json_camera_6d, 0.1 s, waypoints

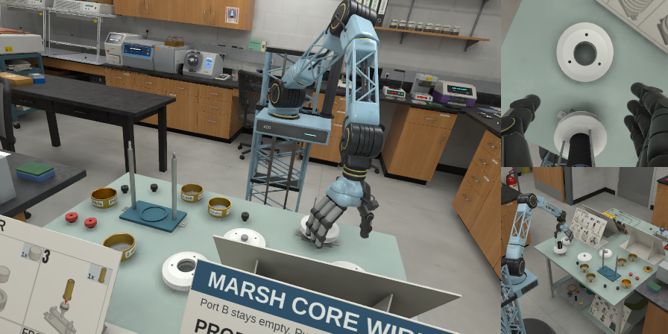R 259 191 866, -10 94 34, -96 0 -29, 141, tips 0 -83 176, 30 81 179, 0 81 178, -30 82 178. Base. Camera 619, 11 -90 -43
{"arm": {"position": [0.259, 0.191, 0.866], "rotation": [0.269, 0.350, -0.897, -0.958, 0.001, -0.287], "gripper": 0.141, "thumb": [0.000, -0.083, 0.176], "index": [0.030, 0.081, 0.179], "middle": [0.000, 0.081, 0.178], "ring": [-0.030, 0.082, 0.178]}, "base": [0.000, 0.000, 0.000]}

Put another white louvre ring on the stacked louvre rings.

{"arm": {"position": [0.264, 0.208, 0.848], "rotation": [0.183, 0.361, -0.914, -0.978, -0.029, -0.207], "gripper": 0.141, "thumb": [0.000, -0.083, 0.176], "index": [0.030, 0.081, 0.179], "middle": [0.000, 0.081, 0.178], "ring": [-0.030, 0.081, 0.178]}, "base": [0.000, 0.000, 0.000]}
